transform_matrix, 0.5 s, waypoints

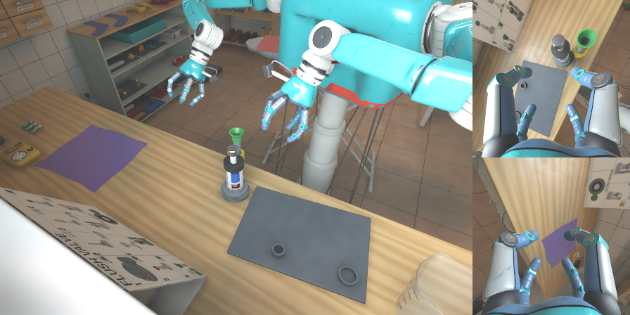R 479 -278 198, 62 1 -79, 64 -58 50, 55, tips 0 -35 123, 35 0 123, 0 34 123, -34 0 123. L 424 93 264, 44 -18 -88, -12 -98 14, 80, tips 0 47 123, 46 0 124, 0 -47 123, -47 0 123. Camera 843 444 677, -45 -56 -69, -76 65 -3
right matrix: 0.454 0.641 0.618 0.479 0.811 -0.584 0.010 -0.278 0.368 0.497 -0.786 0.198; gripper: 0.055; thumb: 0.000 -0.035 0.123; index: 0.035 0.000 0.123; middle: 0.000 0.034 0.123; ring: -0.034 0.000 0.123
left matrix: 0.889 -0.120 0.441 0.424 -0.042 -0.982 -0.182 0.093 0.455 0.143 -0.879 0.264; gripper: 0.080; thumb: 0.000 0.047 0.123; index: 0.046 0.000 0.124; middle: 0.000 -0.047 0.123; ring: -0.047 0.000 0.123

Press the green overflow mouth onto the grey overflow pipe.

right matrix: 0.455 0.641 0.619 0.479 0.811 -0.584 0.009 -0.278 0.367 0.498 -0.786 0.198; thumb: 0.000 -0.035 0.122
left matrix: 0.852 -0.133 0.507 0.418 -0.027 -0.977 -0.211 0.115 0.523 0.166 -0.836 0.273; index: 0.047 0.000 0.123; middle: 0.000 -0.047 0.124
